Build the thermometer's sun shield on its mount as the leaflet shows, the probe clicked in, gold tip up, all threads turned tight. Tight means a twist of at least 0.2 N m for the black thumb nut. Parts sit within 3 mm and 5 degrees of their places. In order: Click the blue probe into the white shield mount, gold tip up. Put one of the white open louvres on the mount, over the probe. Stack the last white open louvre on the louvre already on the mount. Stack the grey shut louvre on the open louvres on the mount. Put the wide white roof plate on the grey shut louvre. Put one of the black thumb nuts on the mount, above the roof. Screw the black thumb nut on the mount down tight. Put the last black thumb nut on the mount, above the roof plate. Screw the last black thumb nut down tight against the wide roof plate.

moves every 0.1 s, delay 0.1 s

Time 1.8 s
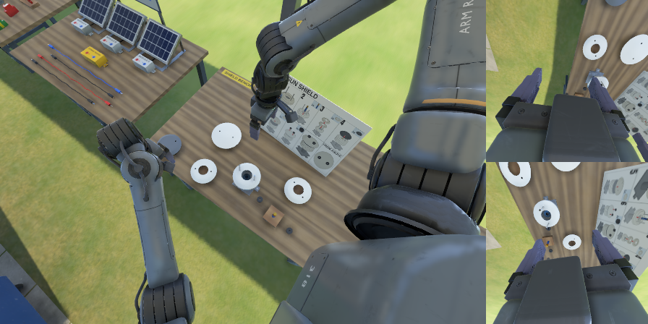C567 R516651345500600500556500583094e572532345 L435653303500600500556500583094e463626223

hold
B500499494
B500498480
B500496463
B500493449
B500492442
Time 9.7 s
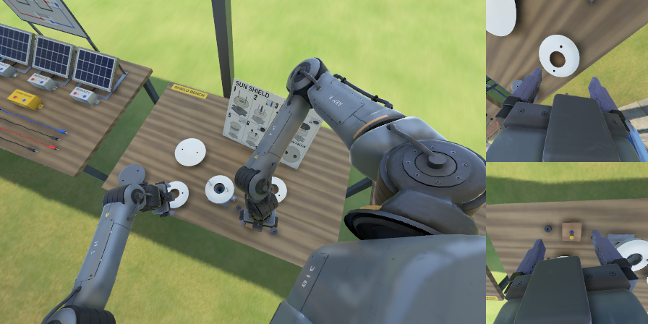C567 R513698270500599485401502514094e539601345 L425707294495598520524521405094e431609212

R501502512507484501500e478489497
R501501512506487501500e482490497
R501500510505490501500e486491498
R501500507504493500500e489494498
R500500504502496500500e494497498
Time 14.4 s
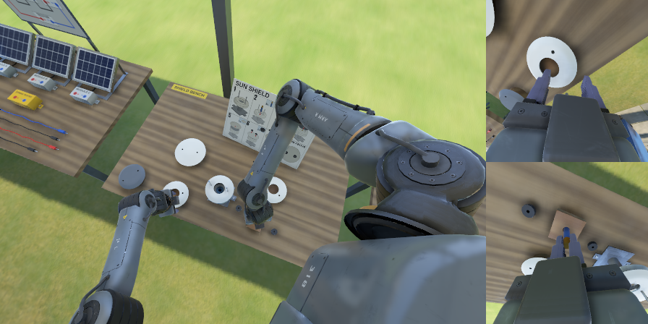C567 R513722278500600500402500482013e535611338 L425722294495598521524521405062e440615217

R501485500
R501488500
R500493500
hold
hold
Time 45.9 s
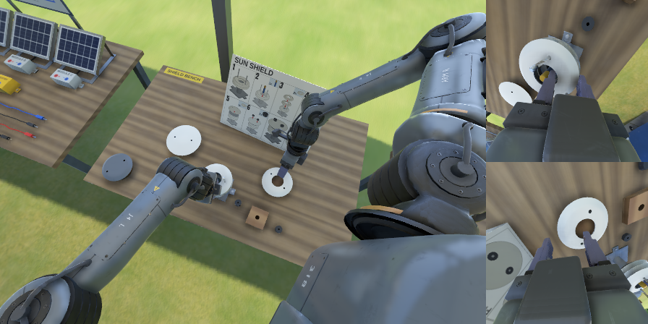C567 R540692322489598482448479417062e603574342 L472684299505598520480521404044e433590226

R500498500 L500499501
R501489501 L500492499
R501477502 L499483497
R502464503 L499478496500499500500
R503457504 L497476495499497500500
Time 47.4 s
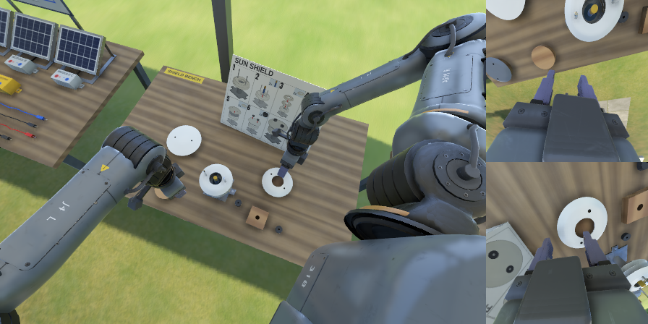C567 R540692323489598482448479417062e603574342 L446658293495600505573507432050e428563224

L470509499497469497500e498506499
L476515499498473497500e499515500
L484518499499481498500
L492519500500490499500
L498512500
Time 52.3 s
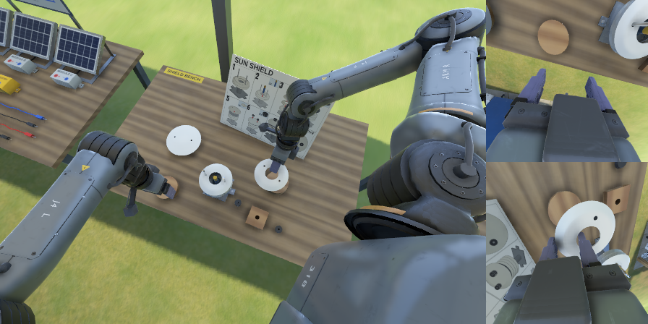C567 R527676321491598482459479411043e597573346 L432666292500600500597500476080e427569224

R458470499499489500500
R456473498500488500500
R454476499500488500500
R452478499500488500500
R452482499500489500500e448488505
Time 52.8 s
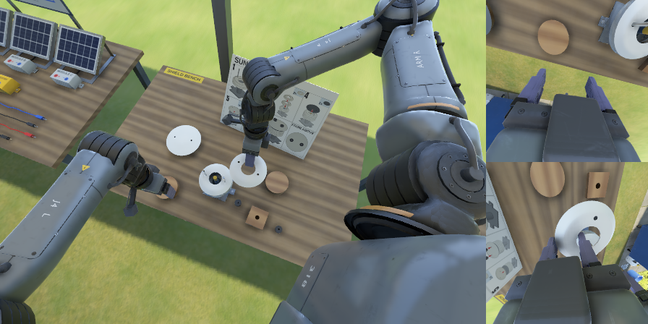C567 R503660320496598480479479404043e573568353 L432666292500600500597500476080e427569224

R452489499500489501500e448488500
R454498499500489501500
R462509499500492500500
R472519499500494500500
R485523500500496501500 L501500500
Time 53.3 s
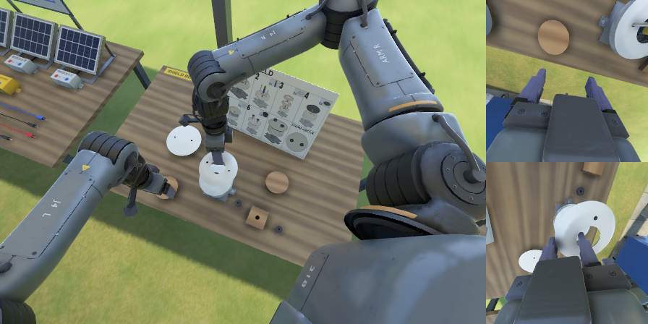C567 R478657319500598479499479402043e545565353 L432667292500600500597500476080e428569224

R494521501
R499512501
R500504500
hold
hold
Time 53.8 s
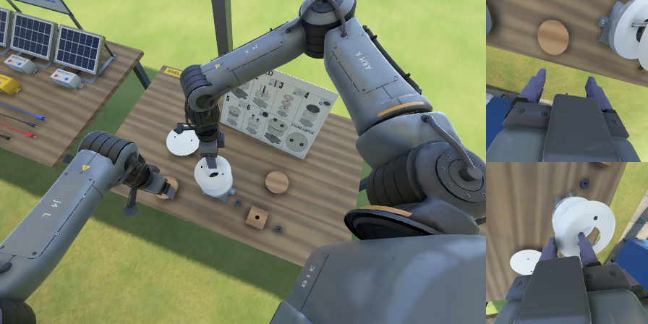C567 R474665319500598479503479402043e539569352 L432667292500600500597500476080e427569224

R500502499500499499500
R500505499501499499500
R500507499
R500507500
R500507500
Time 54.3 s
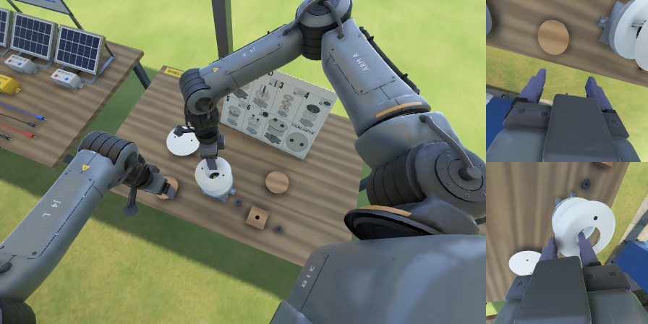C567 R474667318501598480503480402043e538570351 L432666292500600500597500476080e427569224

R500508500
R500511500
R500515500
R500516500
R500516500
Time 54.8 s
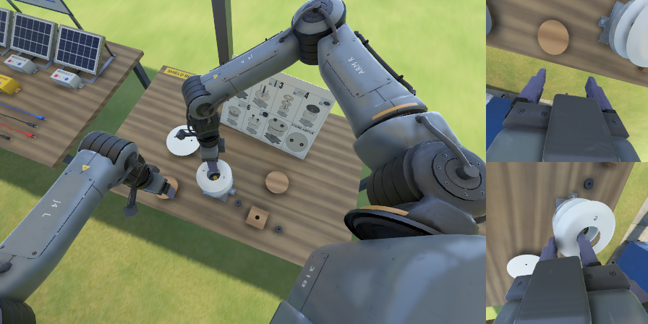C567 R474673318501598480503480402043e536573351 L432667292500600500597500476080e427569224

R500516500
R500514500
R500508500
hold
hold
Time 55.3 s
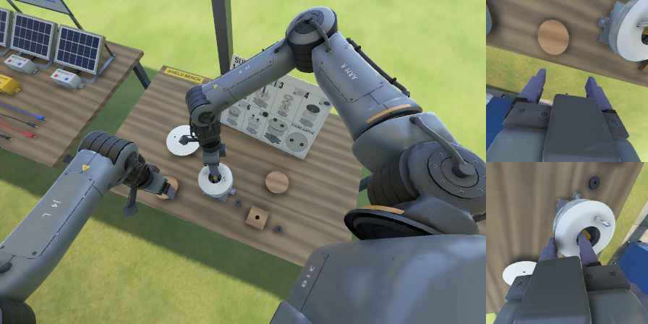C567 R474681318501598480503480402043e535577350 L432667292500600500597500476080e427569224

R501500500500500500510
R500500500500500500505
hold
hold
R500499499 L498499500
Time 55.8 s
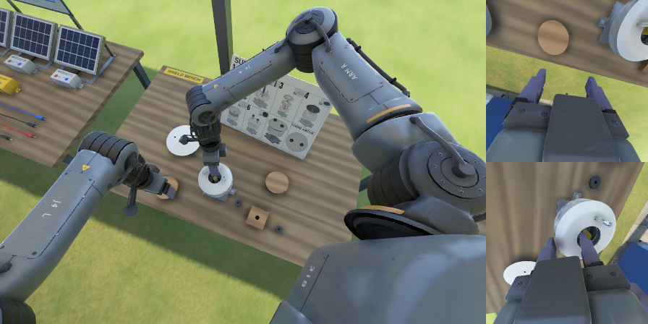C567 R474681318501598480503480402048e535577350 L432666292500600500597500476080e427569224

R500491501 L492493501501500500500
R500483503 L483486503503499499500
R500478505e506484502 L469483507508498498500
R499475506500500501500e506483503 L457484510513497497500
R496468507501499502500e508483504 L450485511516496497500
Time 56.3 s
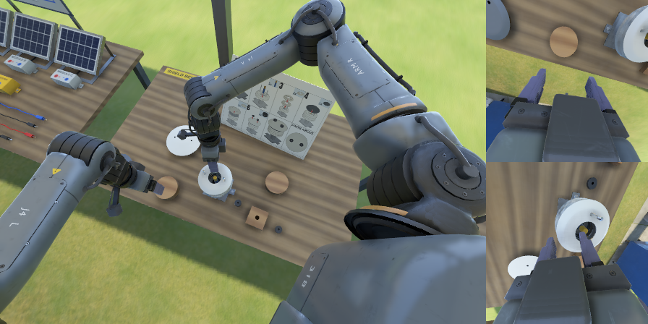C567 R474673320501598480503480402048e537573351 L422661294502600509597500478080e424567220

R494460509501497504500 L449486512516496497500
R488455511502496507500 L449487513516496498500
R481454513503495509532 L449489514517495498500
R472457513502494510500 L448491513517495498500
R463462513502495510500 L447493512516496499500
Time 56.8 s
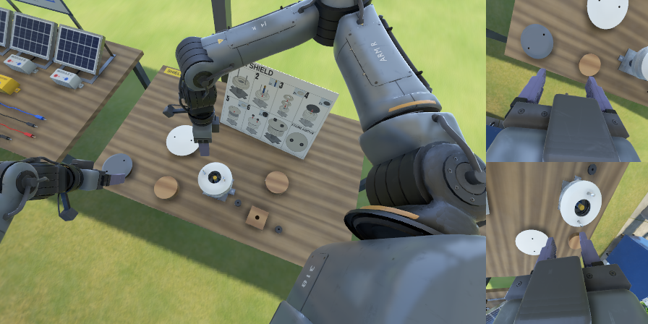C567 R467649326489598483512484402048e543562352 L393653301504592539599502486080e415568206

R456470512502495510500 L450495513516496499500
R451478511502494510500 L453498513514496499500
R448487509502494511500e474494492 L465503511509498499500
R446494509502495511500 L479507509504499500500
R445501508501495511500 L491505505
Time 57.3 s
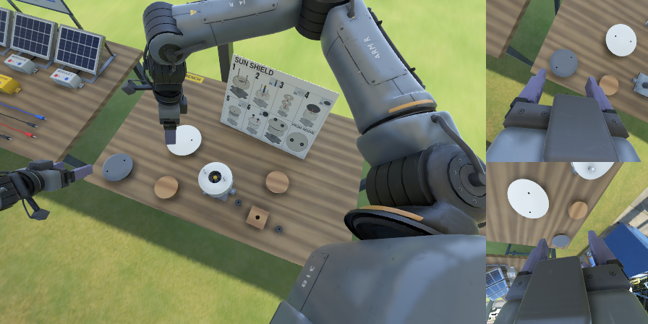C567 R440636331472595484525491404080e534557350 L369652306503580560600502492080e417577209

R445506506501495511500
R446510504501495511500
R447513503500494511500
R448516503500494512500
R448518503500495512500
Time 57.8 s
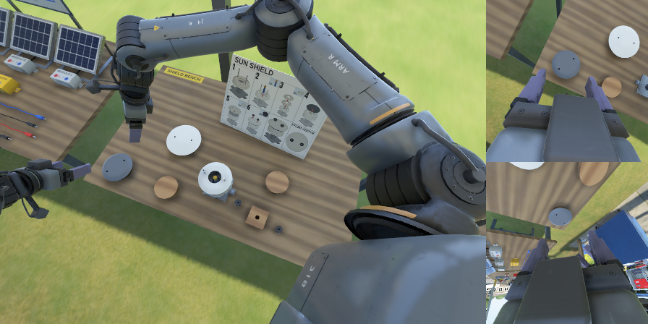C567 R410640334455587480537498407080e516562342 L367653307502580560600503493080e420578213

R451521502500496510500
R456523501499497508500
R468522500500498505500
R480518500
R490511501
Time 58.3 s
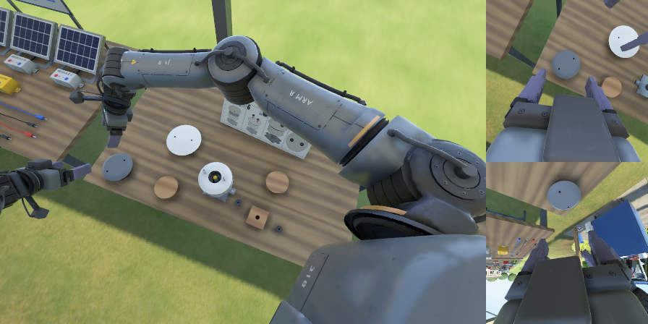C567 R387651334445580476543503410080e497575326 L367653307502580560600503493080e420578213

R497504500
hold
hold
L500501500
R500503500 L500503500e499501498
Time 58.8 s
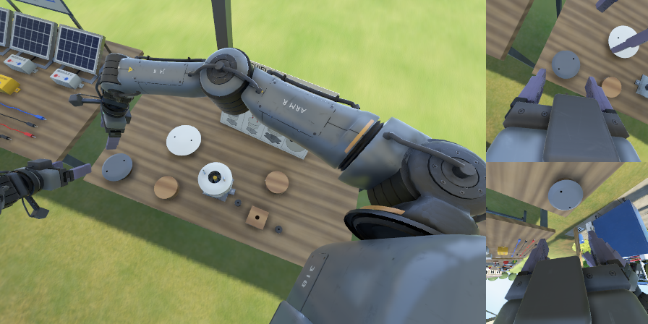C567 R386653334445580476543503410080e494577322 L367653307502580560600503493080e420578213

R500508500e500508500 L500508500e499506498
R500514500e500513500 L500513500e499513499
R500519500e500518501 L501519500e500519500
R500523500e500522500 L500523500e501522501
R500526500e499525498 L500527500e502525502
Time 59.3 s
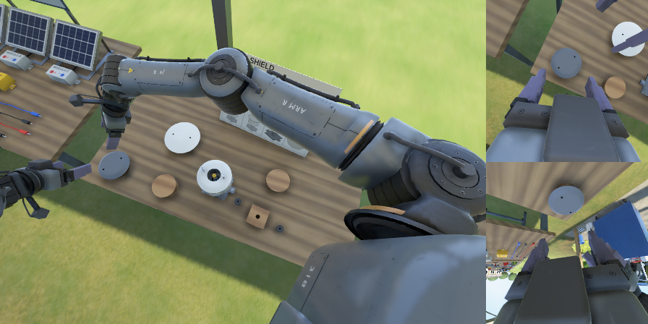C567 R386653334445580477543503410080e493576322 L367653307502580560600503493080e419577212

R500525499e499525498 L500525500e501524501
R500523500e500523500 L500523500e501523500
R500521500e501521501 L499521501e500521500
R500522500e500522500 L500522501e500522500
R500522500e500522500 L500521500e500522500
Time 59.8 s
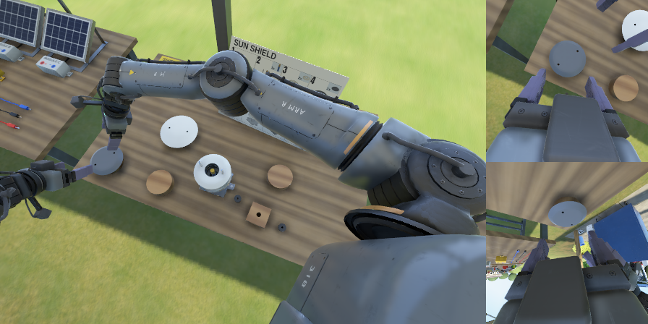C567 R386655334445580477543503410080e493577321 L367655307502580560600503493080e420578213

R500521500e500522500 L500521499e500522499
R500522500e500522500 L500522500e500522500
R500522500e500521500 L500521500e500521500
R500521500e500521500 L500521500e500520500
R500520500e500521500 L500520500e500521500
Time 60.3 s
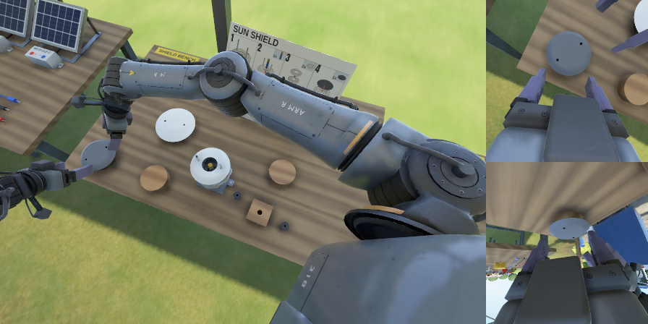C567 R386655334445580477543503410080e493577321 L367655307502580560600503493080e420578213

R500521500e500521500 L500521500e500521500
R500520500e501520501 L500520500e500520499
R500519500e501520501 L500519500e499519499
R500516501e501518502 L500515500e498517498
R500511501e501513502 L500511500e498513498
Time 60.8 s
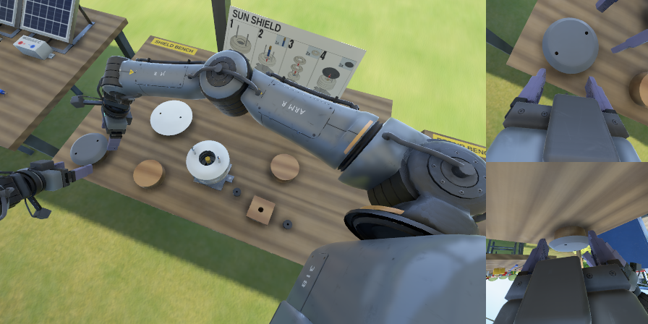C567 R386654334445580477543503410080e493577321 L367654307502580560600503493080e420578213

R500505500 L500506500
hold
hold
hold
L500501500
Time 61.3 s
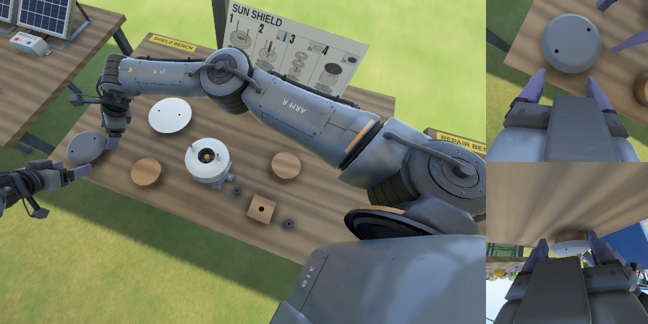C567 R386653334445580477543503410080e494577322 L367653307502580560600503493080e419578212

hold
R497503499 L500504503
R493508498 L499509506
R491512497499500500500 L499512507
R492512496 L499510508e519515520
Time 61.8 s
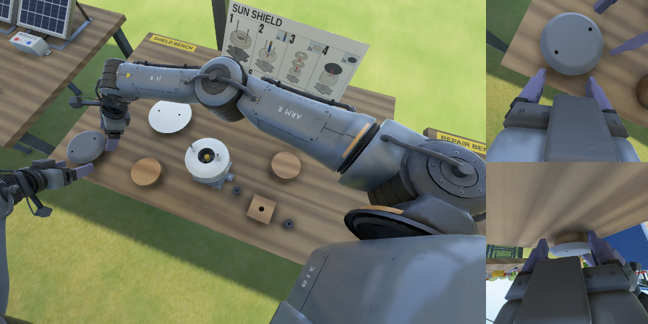C567 R384655333445580476543503410080e491579318 L367656309502580560600503493080e422580216

R492509496 L499508509e517516516
R492506497 L500504509e514515510
R492501497 L501502507e509510506
R495500498 L501501505
R498499499e500498502 L500499503
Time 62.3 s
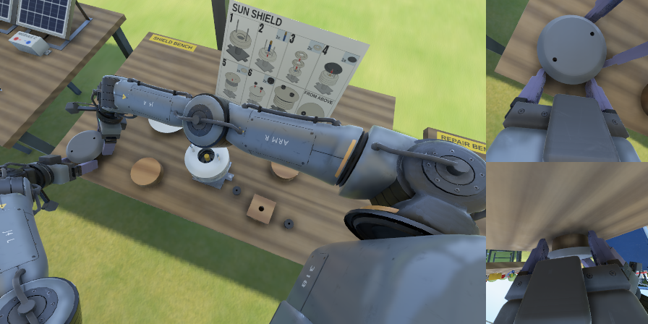C567 R380658331445580476543502410080e485587306 L367659313502580560600503493080e430587224

R500496499501500499500e502490508 L501496501499500500500e494491496
R502494499501500498500 L502494499498500500500e490484495
R502494498501500497500 L502493497497500501500e494485496
R504494497502500496500 L504494496496500501500e497488499
R506495496503500495500 L506495496495501500500e499490501
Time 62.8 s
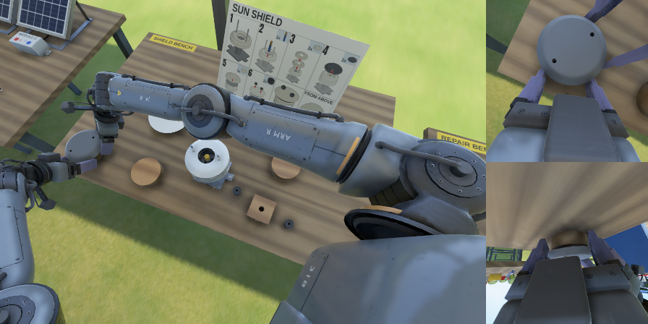C567 R380656331448582478543502410080e486583308 L368656312501582557600503493080e428583223

R507495496503499495500 L506496496494501500500e501491503
R506496495502499495500 L506496495494500501500e500490503
R506496495502500495500 L506496496494500501500e502491503
R506497495502500494500 L506497495494500500500
R506497496502499495500 L506497496495500500500
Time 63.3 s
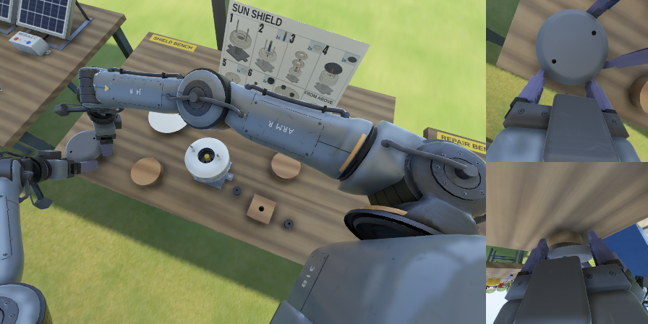C567 R384653329456588482543503410080e485576310 L371654310501588547600503492080e428577224

R504498496502499496500 L506498497495501500500
R503499497502500497500 L505499499496501500500
R502499497501500498500 L504499501498500500500
R500499497
L502500501500501500500
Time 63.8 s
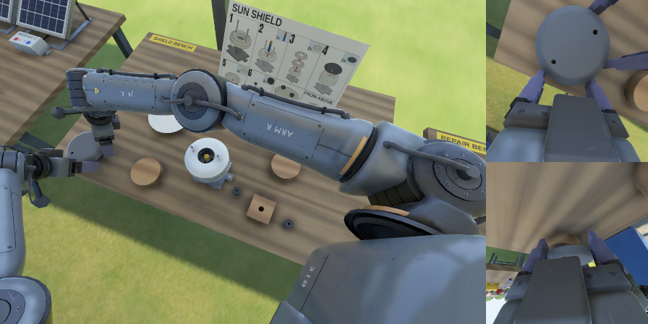C567 R386653328462591485543504410080e484574307 L373653309500591541600503493080e429575226

hold
L502500502500501500500
hold
hold
R499497497 L502498501
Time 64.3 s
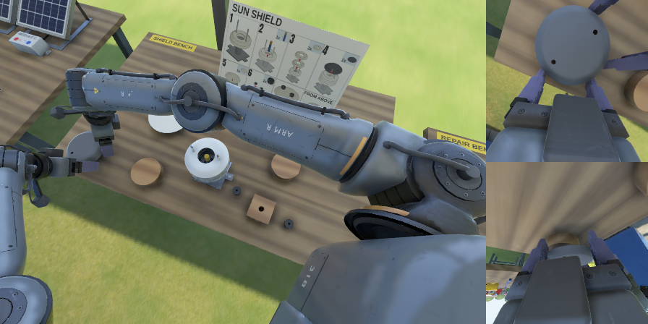C567 R386653328462591485543503410080e484574307 L373653309500591540600503493080e430575226

R499490497e499492497 L502491501e499490499
R499483498e498485496 L502483502e501483500
R498480498e499480497 L501479502e501480501
R499482498e499482499 L501482502e501482501
R500488498e500488499 L502488502e500488500
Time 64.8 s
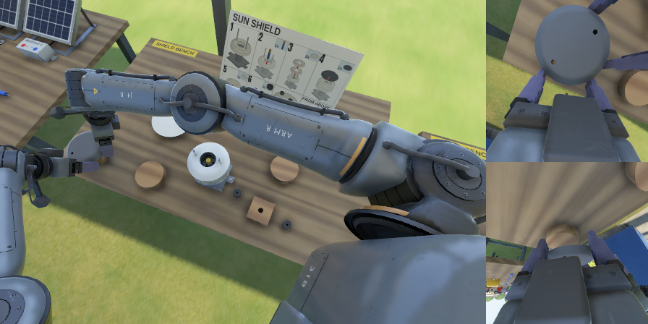C567 R386653327462591485543503410080e484575306 L373653308500591540600503493080e429576226

Re500496499 Le499497500
hold
R499500497
hold
hold
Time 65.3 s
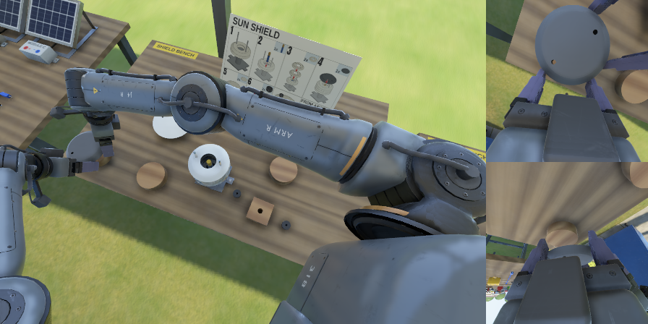C567 R386653327462591486543503410080e484574307 L373653309500591540600503493080e429575226

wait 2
B500500498
B500500495
R499500498 B500500493
B500500490
B500500488
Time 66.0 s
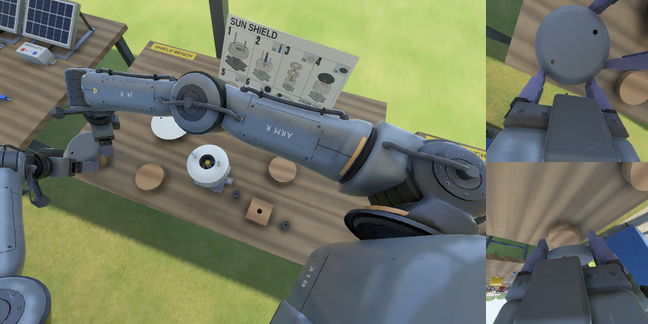C567 R386653328462591486543503410080e484574306 L373653309500591540600503493080e429575226

B500500487
B500500485
B500500484
B500500484
B500500484
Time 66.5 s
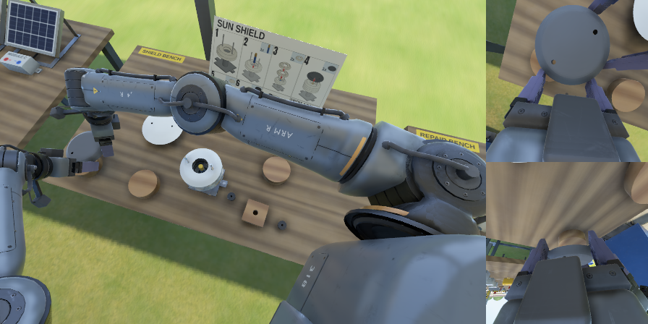C567 R386653328462591486543503410080e484574306 L373653309500591540600503493080e429575226

B500500484
B500500486
B500500487
B500500489
B500500491
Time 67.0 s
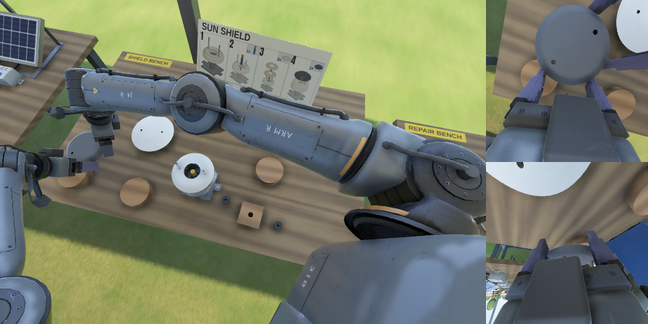C567 R386653328462591485543503410080e484574306 L373653309500592540600503493080e429575226

B500500493
B500500495
hold
B500500499
B500500497
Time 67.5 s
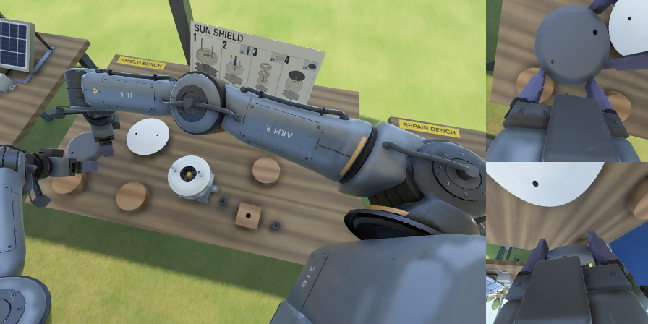C567 R386653328462591486543503410080e484574306 L373653309500591540600503493080e429575226

B500500494
B500500491
B500500488
B500500487
B500500486
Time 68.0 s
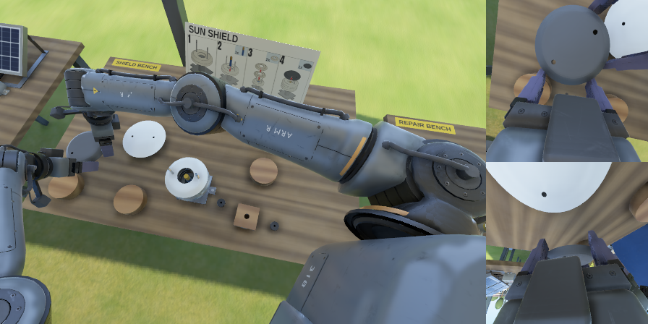C567 R386653328462591486543503410080e484574306 L373653309500591540600503493080e429575226

B500500484
B500500484
B500500484
B500500484
B500500485
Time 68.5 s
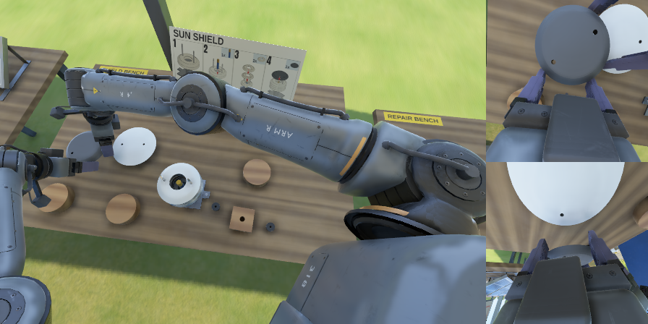C567 R386653328462591486543503410080e484574306 L373653309500591540600503493080e429575226

B500500487
B500500488
B500500490
B500500492
B500500495
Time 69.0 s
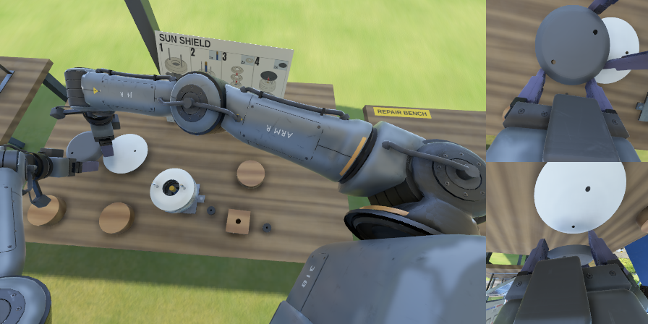C567 R386653328462591485543503410080e484574306 L373653309500591540600503493080e429575226

hold
B500500499
B500500496
B500500493
B500500490
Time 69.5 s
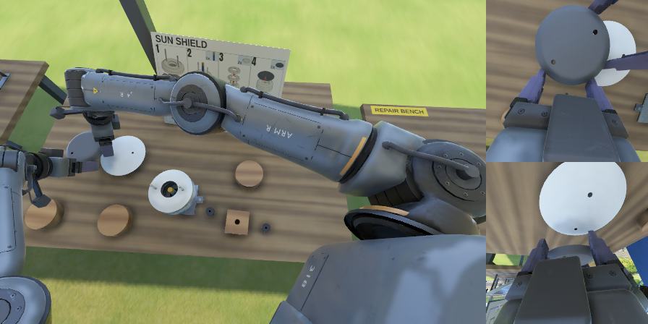C567 R386653327462591485543503410080e484574306 L373653308500592540600503493080e429575226

B500500488
B500500486
B500500485
B500500485
B500500485
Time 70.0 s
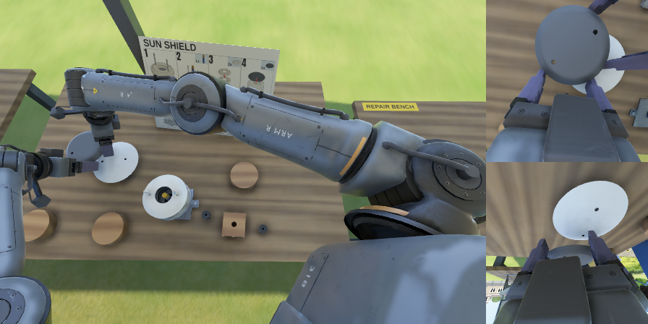C567 R386653328462591486543503410080e484574306 L373653309500591540600503493080e429575226

B500500485
B500500486
B500500488
B500500491
B500500494
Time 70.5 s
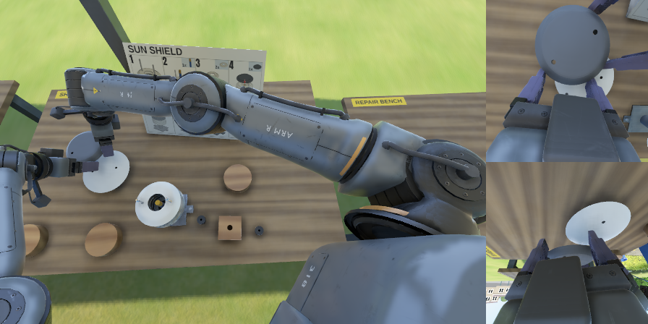C567 R386653328462591486543503410080e484574306 L373653309500591540600503493080e429575226

hold
hold
R500499497 L502500501
R503496495 L505496498
R507491492500500500500 L509490496
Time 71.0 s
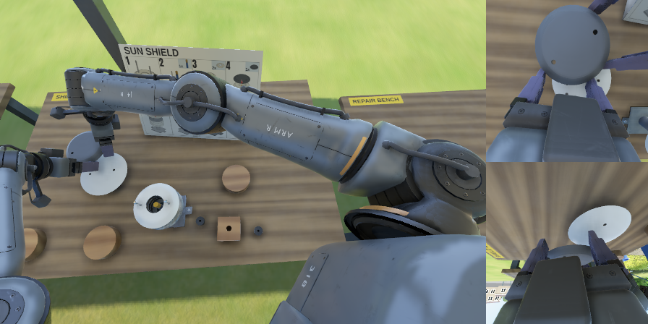C567 R386652327462591485543503410080e484574307 L373653308500592540600503493080e429574226

R511485489500501500500 L512485493500503500500
R515482485499502500500 L515482490500505500500
R521479481499505500500 L520479487501507499500
R524477478499507500500 L523477485501509499500
R526475475499507500500 L524476483500509499500
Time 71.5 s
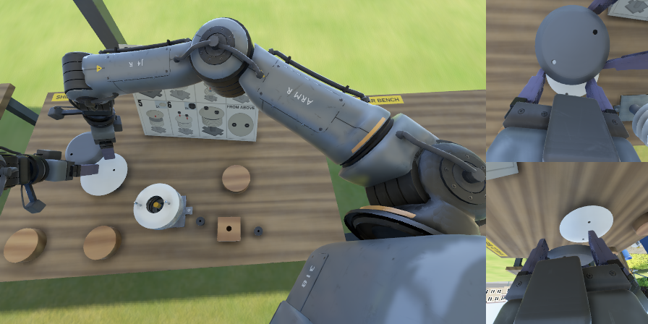C567 R394645322461591488537504407080e494563323 L380644303502591540599504487080e419562212

R527476475499507500500 L525477483500510499500
R528478474499507500500 L526479482500510499500
R529480473499508500500 L528481481500510500500
R530481473499508500500 L528481481500510499500e495481476
R529483473499508500500 L529483481500510499500e496483476
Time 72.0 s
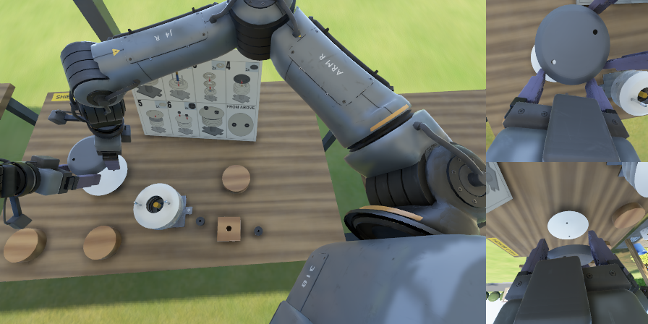C567 R410632309460592494522503402080e507554334 L393632293508592539596504471080e413551196

R529484473499508500500 L529485481500510499500e497485477
R530486472499508501500 L530487481500510499500
R531488472499507501500 L531489480500510499500
R531490472499507500500 L531491480500510499500
R531493471499508500500 L531493480500510499500
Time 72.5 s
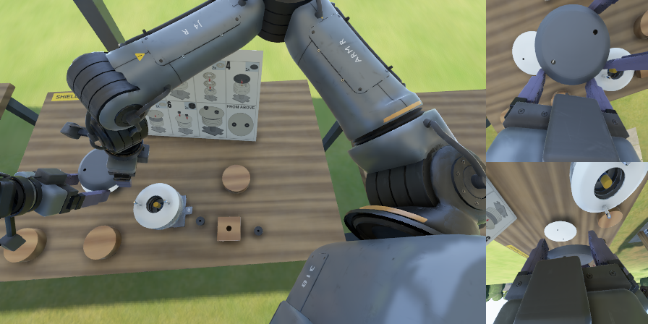C567 R428624295459591500505503400080e514549338 L408624282515592536590503456080e411543184

R531495471499508500500e498489495 L531495479500510499500
R531500471499508500500e495481490 L532500479500510499500
R530504472499508500500e492481488 L531504480501510499500
R527511475499507500500e490487488 L529511482501509499500
R523517479499505500500e488490486 L525517485500507499500
